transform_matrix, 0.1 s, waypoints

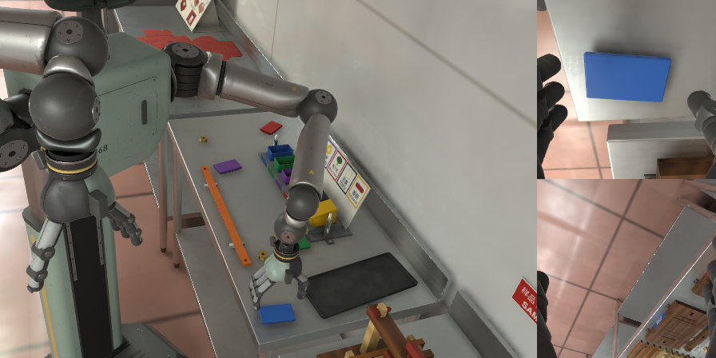R 455 -311 549, 0 0 -100, 0 100 0, 126, tips 0 -75 145, 23 74 147, 0 74 147, -23 74 147. L 475 200 68, 0 0 -100, 62 79 0, 102, tips 0 61 145, 23 -59 147, 0 -59 147, -23 -59 147. Base. Camera 961 -611 1101, -47 67 -58, 77 63 11
right matrix: -1.000 0.000 0.001 0.455 0.000 1.000 0.002 -0.311 -0.001 0.002 -1.000 0.549; gripper: 0.126; thumb: 0.000 -0.075 0.145; index: 0.023 0.074 0.147; middle: 0.000 0.074 0.147; ring: -0.023 0.074 0.147
left matrix: -0.786 0.618 0.000 0.475 0.618 0.786 -0.003 0.200 -0.002 -0.002 -1.000 0.068; gripper: 0.102; thumb: 0.000 0.061 0.145; index: 0.023 -0.059 0.147; middle: 0.000 -0.059 0.147; ring: -0.023 -0.059 0.147
base: 0.000 0.000 0.000

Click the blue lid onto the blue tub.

right matrix: -1.000 0.000 0.002 0.456 0.000 1.000 0.002 -0.311 -0.002 0.002 -1.000 0.548
left matrix: -0.787 0.617 0.002 0.482 0.617 0.787 -0.002 0.195 -0.002 0.000 -1.000 0.022; thumb: 0.000 0.060 0.145
